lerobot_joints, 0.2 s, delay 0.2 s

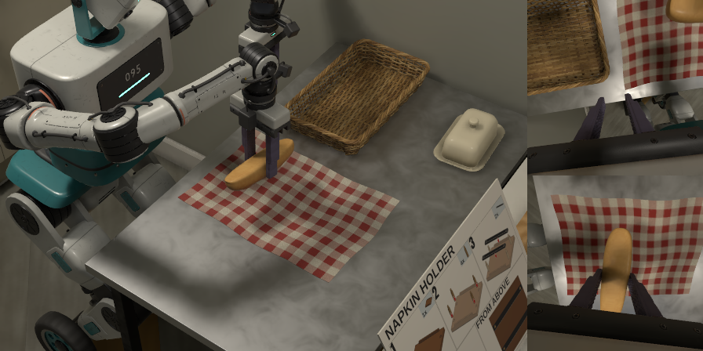R joints 110 2 -90 74 107 -97 -7, 456 35 107, 2 -4 -100, 98 -18 3, 54. L joints 128 62 -99 126 119 -99 62, 319 247 121, 0 0 -100, -4 -100 0, 42. Torso joints 200. Base. Camera 1244 -1046 1355, -42 59 -69, 82 57 -1
{"right_j1.pos": 109.7, "right_j2.pos": 2.4, "right_j3.pos": -90.4, "right_j4.pos": 74.1, "right_j5.pos": 107.0, "right_j6.pos": -97.2, "right_j7.pos": -7.2, "right_grip.pos": 42, "left_j1.pos": 127.9, "left_j2.pos": 62.4, "left_j3.pos": -99.0, "left_j4.pos": 126.3, "left_j5.pos": 118.9, "left_j6.pos": -99.4, "left_j7.pos": 62.4, "left_grip.pos": 33, "t1.pos": 199.8, "forward.pos": 0.0, "left.pos": 0.0, "turn_left.pos": 0.0}

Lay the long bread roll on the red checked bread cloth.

{"right_j1.pos": 108.0, "right_j2.pos": -3.3, "right_j3.pos": -89.5, "right_j4.pos": 64.2, "right_j5.pos": 106.3, "right_j6.pos": -97.5, "right_j7.pos": -18.8, "right_grip.pos": 40, "left_j1.pos": 127.9, "left_j2.pos": 62.4, "left_j3.pos": -99.0, "left_j4.pos": 126.3, "left_j5.pos": 118.9, "left_j6.pos": -99.3, "left_j7.pos": 62.5, "left_grip.pos": 33, "t1.pos": 200.6, "forward.pos": -0.1, "left.pos": 0.0, "turn_left.pos": 0.0}
